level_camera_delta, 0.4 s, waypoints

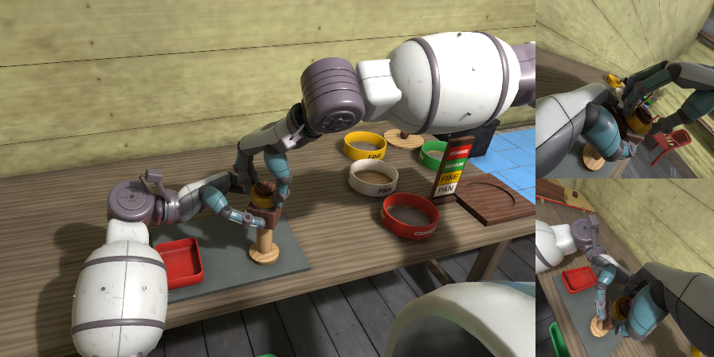R -1 432 571, 1 100 2, -73 0 68, 50, tips 22 22 153, 30 92 154, 6 92 154. L -4 484 575, 92 26 -29, -30 -2 -95, 52, tips 21 -22 153, 30 -94 155, 6 -95 155. Base. Camera 622, 1 58 82, 100 -1 0

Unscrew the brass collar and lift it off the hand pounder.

R503500500499432500485t499515498i499489499m500495499 L499500500500500500486t500468492i500521496m500514496 B500500500
